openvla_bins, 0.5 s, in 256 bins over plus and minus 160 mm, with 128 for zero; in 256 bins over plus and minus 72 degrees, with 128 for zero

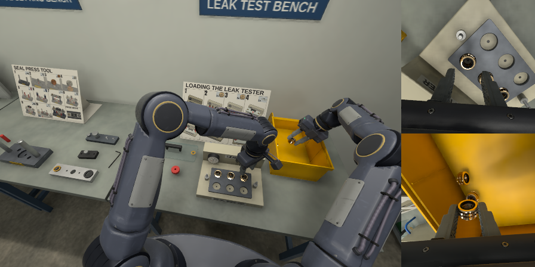R 426 29 770, -42 51 75, 73 68 -5, 30. L 186 144 673, 0 68 73, -86 38 -35, 39. Base. Camera 702, 0 -68 -73

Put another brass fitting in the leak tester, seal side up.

114 123 109 137 118 120 0 127 123 125 128 135 131 103 128 128 128
